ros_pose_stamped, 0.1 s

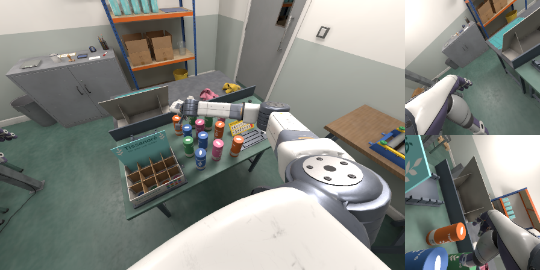R 701 -250 207, 38 -29 -88, 85 48 21, 50, tips 15 2 124, 15 91 125, 6 44 74, -10 40 66, -21 39 60. L 712 393 350, 0 0 -100, -100 0 0, 96, tips 15 12 123, 21 -106 124, 4 -106 125, -13 -107 122, -28 -104 102. Base. Camera 116 -41 737, 55 -35 -76, -53 -85 0
right_pose: {position: {x: 0.7013, y: -0.2500, z: 0.2070}, orientation: {x: 0.509, y: 0.824, z: -0.023, w: 0.248}}
right_gripper: {position: 0.0505}
right_thumb: {thumb_x: 0.0152, thumb_y: 0.0020, thumb_z: 0.1243}
right_index: {index_x: 0.0151, index_y: 0.0910, index_z: 0.1252}
right_middle: {middle_x: 0.0057, middle_y: 0.0439, middle_z: 0.0740}
right_ring: {ring_x: -0.0099, ring_y: 0.0404, ring_z: 0.0658}
right_little: {little_x: -0.0215, little_y: 0.0389, little_z: 0.0597}
left_pose: {position: {x: 0.7124, y: 0.3927, z: 0.3497}, orientation: {x: 0.707, y: -0.707, z: 0.000, w: 0.001}}
left_gripper: {position: 0.0960}
left_thumb: {thumb_x: 0.0151, thumb_y: 0.0120, thumb_z: 0.1231}
left_index: {index_x: 0.0211, index_y: -0.1056, index_z: 0.1242}
left_middle: {middle_x: 0.0040, middle_y: -0.1062, middle_z: 0.1253}
left_ring: {ring_x: -0.0125, ring_y: -0.1069, ring_z: 0.1215}
left_little: {little_x: -0.0281, little_y: -0.1044, little_z: 0.1022}
base: {forward: 0.0000, left: 0.0000, turn_left: 0.000}

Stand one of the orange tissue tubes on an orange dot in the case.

right_pose: {position: {x: 0.7272, y: -0.2463, z: 0.1940}, orientation: {x: 0.440, y: 0.853, z: -0.036, w: 0.278}}
right_gripper: {position: 0.0503}
right_thumb: {thumb_x: 0.0151, thumb_y: 0.0018, thumb_z: 0.1244}
right_index: {index_x: 0.0152, index_y: 0.0910, index_z: 0.1253}
right_middle: {middle_x: 0.0058, middle_y: 0.0438, middle_z: 0.0746}
right_ring: {ring_x: -0.0099, ring_y: 0.0404, ring_z: 0.0659}
right_little: {little_x: -0.0212, little_y: 0.0389, little_z: 0.0598}
left_pose: {position: {x: 0.7127, y: 0.3959, z: 0.3498}, orientation: {x: 0.707, y: -0.707, z: 0.000, w: 0.000}}
